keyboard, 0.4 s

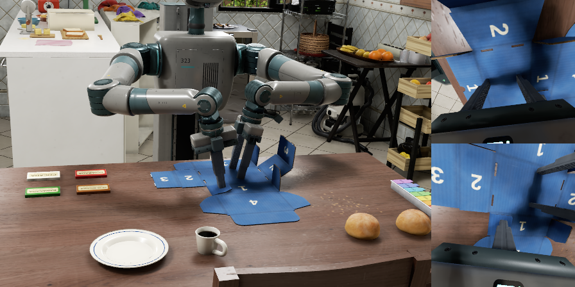R 50 651 1568, 20 98 5, 94 -21 26, 0. L 102 655 1694, -20 98 -6, 27 0 -96, 76. Base. Camera 672, 2 32 95, 100 -5 0

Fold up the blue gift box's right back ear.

R> a19 r28 s5 k1 j4
